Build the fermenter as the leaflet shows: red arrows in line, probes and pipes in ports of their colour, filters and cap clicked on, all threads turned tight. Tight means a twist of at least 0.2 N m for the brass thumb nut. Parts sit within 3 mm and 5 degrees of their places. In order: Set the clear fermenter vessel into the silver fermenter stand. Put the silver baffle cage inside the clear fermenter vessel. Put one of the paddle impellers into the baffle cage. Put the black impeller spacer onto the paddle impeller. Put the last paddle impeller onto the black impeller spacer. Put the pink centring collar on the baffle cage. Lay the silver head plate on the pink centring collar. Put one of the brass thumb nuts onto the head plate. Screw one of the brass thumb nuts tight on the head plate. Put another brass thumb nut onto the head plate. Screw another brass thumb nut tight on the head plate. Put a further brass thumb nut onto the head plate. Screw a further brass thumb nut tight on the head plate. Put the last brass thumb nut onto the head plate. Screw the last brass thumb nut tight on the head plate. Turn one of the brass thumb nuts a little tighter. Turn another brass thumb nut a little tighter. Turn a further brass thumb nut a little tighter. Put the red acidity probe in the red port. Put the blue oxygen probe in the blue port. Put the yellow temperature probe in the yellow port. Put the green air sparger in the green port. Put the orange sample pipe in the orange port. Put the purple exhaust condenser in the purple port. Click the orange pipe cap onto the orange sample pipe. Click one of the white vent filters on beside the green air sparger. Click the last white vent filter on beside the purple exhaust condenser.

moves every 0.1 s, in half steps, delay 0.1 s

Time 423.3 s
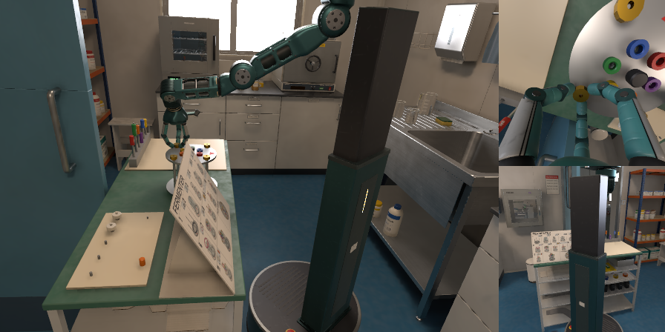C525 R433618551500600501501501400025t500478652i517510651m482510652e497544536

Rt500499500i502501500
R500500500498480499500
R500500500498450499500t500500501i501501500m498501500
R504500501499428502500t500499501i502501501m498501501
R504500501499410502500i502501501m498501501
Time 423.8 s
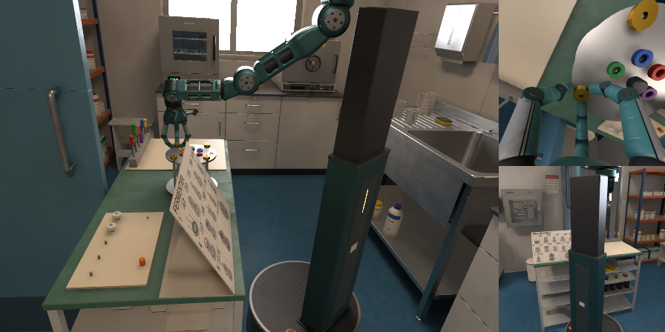C525 R433618551501600500523500403030t500476652i520511651m480511652e500549536

R502500501500396500500t500499500i502501501m498501501
R499500502500388500500
R499500502499386502500
R499500504499416502500
R499500502499460502500
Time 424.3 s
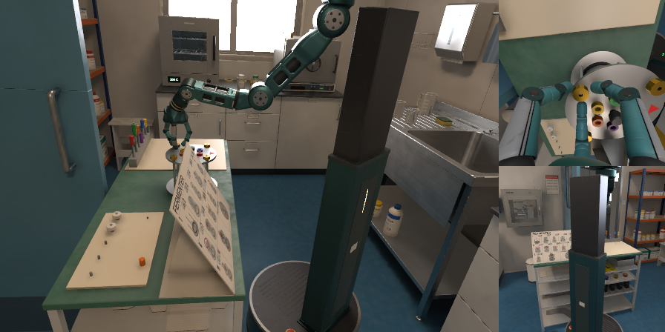C525 R433618551500600500591500459033t500475653i521512652m478512653e514563541

R500500500
hold
Rt500501500m501499500
Rt500505500i496498500m504497500
hold
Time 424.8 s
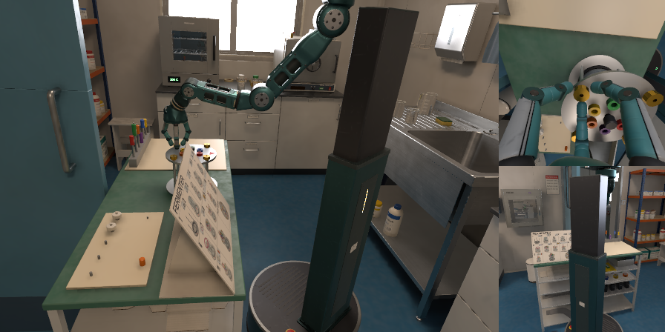C525 R433618551500600500594500467031t500476653i521512652m479512653e515564542

Rt500505500m505497500
Rt500501500i496498500m505497500
Rm505497500
Ri496498500m500500499
Rt500509497i492495496m510494495
Rt500519491i480488487m522487486
